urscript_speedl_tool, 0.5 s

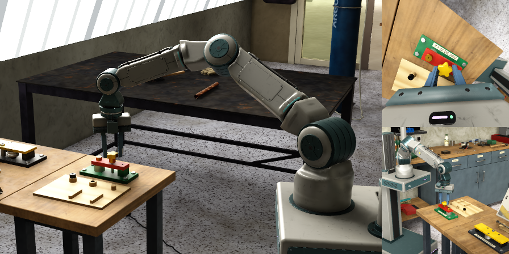R -230 657 1817, 0 100 1, 98 0 19, 34. Camera 734, 0 30 95, 100 -1 0

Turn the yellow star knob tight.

speedl(in_tool([0.000, -0.001, 0.000, 0.01, 0.00, 2.10]), a=5)
rq_move(205)
